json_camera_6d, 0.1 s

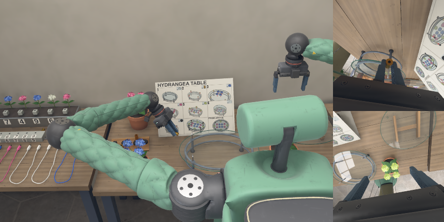R 533 -99 1396, 7 80 59, 100 -6 -5, 110. L 42 106 1625, 59 76 26, 43 -57 70, 16. Camera 1168, -7 -80 -59
{"right": {"position": [0.533, -0.099, 1.396], "rotation": [0.007, -0.593, 0.805, 0.997, -0.055, -0.050], "gripper": 0.110}, "left": {"position": [0.042, 0.106, 1.625], "rotation": [-0.683, 0.301, 0.665, 0.430, -0.570, 0.700], "gripper": 0.016}}

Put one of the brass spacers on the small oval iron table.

{"right": {"position": [0.533, -0.098, 1.398], "rotation": [0.007, -0.593, 0.805, 0.997, -0.055, -0.049], "gripper": 0.110}, "left": {"position": [0.049, 0.097, 1.615], "rotation": [-0.735, 0.172, 0.656, 0.462, -0.581, 0.670], "gripper": 0.000}}
